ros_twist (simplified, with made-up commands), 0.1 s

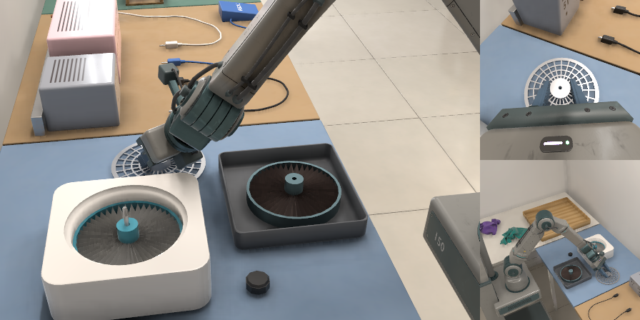R 596 -254 821, 36 -61 -71, -86 -51 0, 39. Camera 582 591 1392, -12 -81 -57, -99 15 0

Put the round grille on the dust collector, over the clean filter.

twist: {linear: {x: 0.000, y: -0.001, z: 0.059}, angular: {x: 0.00, y: 0.00, z: 0.00}}
gripper: {position: 0.000}
